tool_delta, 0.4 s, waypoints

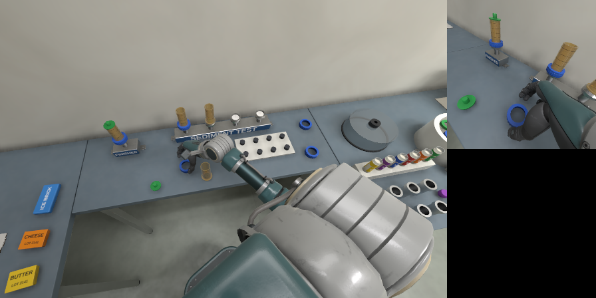R -151 672 364, -37 90 -21, -51 -1 86, 68, tips 15 4 125, 23 87 125, 6 87 126, -10 40 66, -21 39 60. Base. Head -38 58. Camera 709, 0 84 53, 100 0 0

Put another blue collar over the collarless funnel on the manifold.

R492499516500500500489t500505500i500492500m500492500r500500500l500500499 B500500500
